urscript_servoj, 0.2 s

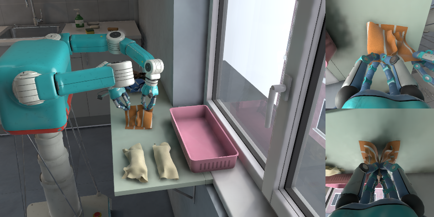R joints 97 15 -89 107 66 -87 76, 384 28 88, 43 -6 -90, 72 63 30, 5, tips 0 -8 123, 8 0 123, 0 10 125, -9 0 125. L joints 95 18 -89 62 -72 84 -82, 483 12 87, -18 2 -98, -78 -61 13, 5, tips 0 9 125, 8 0 124, 0 -9 124, -9 0 124. Torso joints 382. Base. Camera 335 -1285 768, 15 87 -47, 98 -18 -1
servoj([1.6983, 0.2702, -1.5472, 1.8696, 1.1569, -1.5178, 1.3326]) # right
rq_move(246) # right
set_thumb([0.000, -0.008, 0.123]) # right
set_index([0.008, 0.000, 0.123]) # right
set_middle([0.000, 0.010, 0.125]) # right
set_ring([-0.009, 0.000, 0.125]) # right
servoj([1.6638, 0.3119, -1.5450, 1.0871, -1.2485, 1.4580, -1.4318]) # left
rq_move(246) # left
set_thumb([0.000, 0.009, 0.125]) # left
set_index([0.008, 0.000, 0.124]) # left
set_middle([0.000, -0.009, 0.124]) # left
set_ring([-0.009, 0.000, 0.124]) # left
set_torso([0.382])
set_base([0.000, 0.000, 0.0000])

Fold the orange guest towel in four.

servoj([1.7273, 0.2937, -1.5069, 1.8874, 1.1991, -1.5430, 1.3177]) # right
rq_move(255) # right
set_thumb([0.000, 0.015, 0.107]) # right
set_index([-0.023, 0.000, 0.098]) # right
set_middle([0.000, -0.025, 0.097]) # right
set_ring([0.026, 0.000, 0.096]) # right
servoj([1.6969, 0.3248, -1.5252, 1.0928, -1.2276, 1.4926, -1.4263]) # left
rq_move(255) # left
set_thumb([0.000, -0.018, 0.106]) # left
set_index([-0.025, 0.000, 0.097]) # left
set_middle([0.000, 0.022, 0.098]) # left
set_ring([0.026, 0.000, 0.096]) # left
